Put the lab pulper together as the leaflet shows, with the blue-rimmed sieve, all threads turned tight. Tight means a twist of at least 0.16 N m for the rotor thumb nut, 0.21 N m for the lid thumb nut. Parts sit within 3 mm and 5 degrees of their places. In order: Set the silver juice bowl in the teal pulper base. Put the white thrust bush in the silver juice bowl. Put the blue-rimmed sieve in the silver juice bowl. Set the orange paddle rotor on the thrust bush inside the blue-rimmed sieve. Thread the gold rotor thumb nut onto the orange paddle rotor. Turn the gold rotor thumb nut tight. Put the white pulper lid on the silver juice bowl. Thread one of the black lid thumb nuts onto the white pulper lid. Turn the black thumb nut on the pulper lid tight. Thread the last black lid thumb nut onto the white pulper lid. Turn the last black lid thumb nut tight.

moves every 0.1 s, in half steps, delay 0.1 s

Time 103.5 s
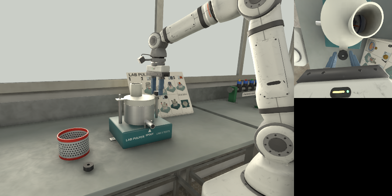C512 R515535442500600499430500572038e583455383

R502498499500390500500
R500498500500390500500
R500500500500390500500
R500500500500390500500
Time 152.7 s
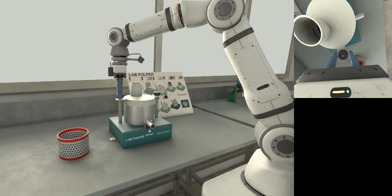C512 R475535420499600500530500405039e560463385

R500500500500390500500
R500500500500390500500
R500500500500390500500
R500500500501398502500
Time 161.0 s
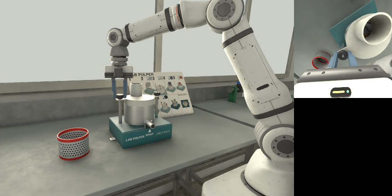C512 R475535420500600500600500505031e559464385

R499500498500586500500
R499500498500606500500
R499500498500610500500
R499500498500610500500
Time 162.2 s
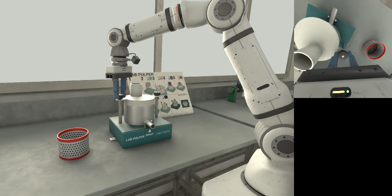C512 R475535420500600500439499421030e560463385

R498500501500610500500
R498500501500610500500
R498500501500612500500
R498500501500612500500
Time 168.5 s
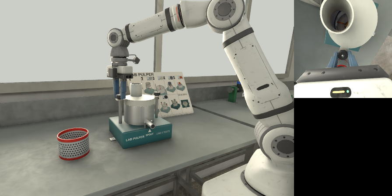C512 R475535420500600500568500426031e560463385

R500500500500614500500
R500500500500614500500
R500500500500614500500
R500500500500614500500
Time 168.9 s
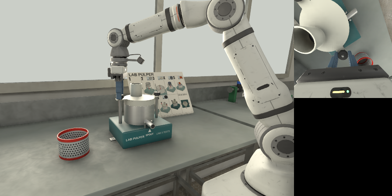C512 R475535420499600500488500401031e560463385

R500500500500614500500
R500500500500614500500
R500500500500616500500
R500500500500616500500
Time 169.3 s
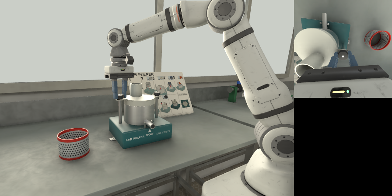C512 R475536420499600500417500444031e560463385

R500500500500614500500
R500500500500614500500
R500500500500614500500
R500500500500614500500
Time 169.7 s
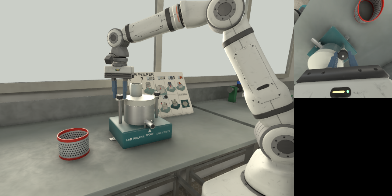C512 R475536420500600500404500526031e560463385

R500500500500614500500
R500500500500612500500
R500500500500592500500
R500500500500568500500
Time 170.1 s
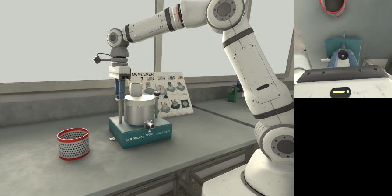C512 R475536420500600500453500588031e560463385

R500500500500538500500
R500500500500514500500
R500500500500506500504
hold
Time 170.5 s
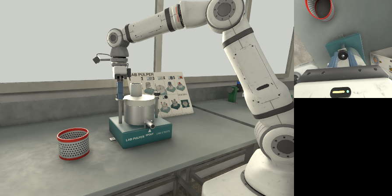C512 R475536420500600500474500597030e560464385

hold
hold
hold
R500500500500502500510
R500500500500502500509
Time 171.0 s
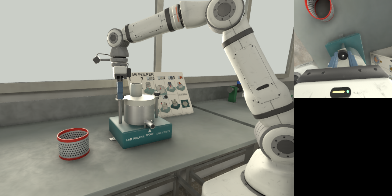C512 R475536420500600500475500597034e560464385

hold
hold
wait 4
R500482500500500500531
R500464500
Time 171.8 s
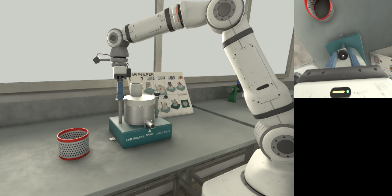C512 R475536420500600500476500597039e560464385

R500442500
R500426500
R504416498
R513416495
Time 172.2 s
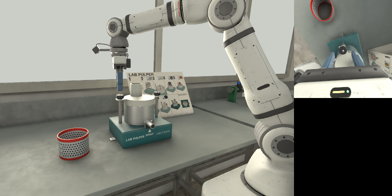C512 R475524420500600500476500597059e560463385

R534426484
R558438474
R579456465
R590474461
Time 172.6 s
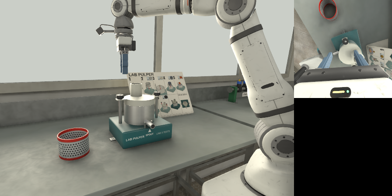C512 R482508417500600500476500597070e567460382

R590484461500500500500
R584486463
R565490473
R542494482
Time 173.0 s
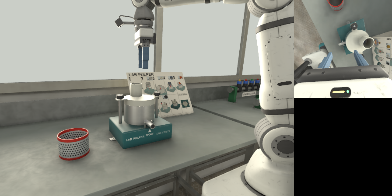C512 R502504409499600500476499597070e587453373

R520498492
hold
hold
R498500501
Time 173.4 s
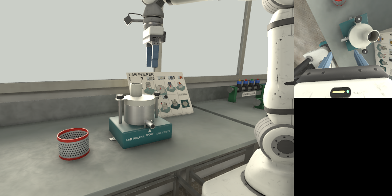C512 R508503407499600500476500597070e593453371

hold
hold
hold
hold
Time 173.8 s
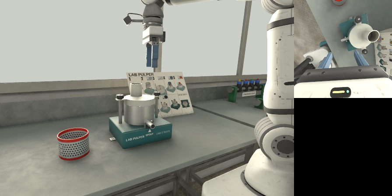C512 R507503407500600500476500597070e592453371

hold
hold
hold
hold
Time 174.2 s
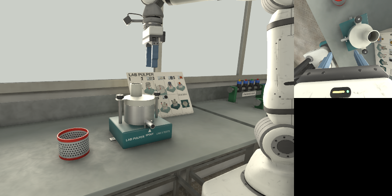C512 R507503407500600500476500597070e592453371

done
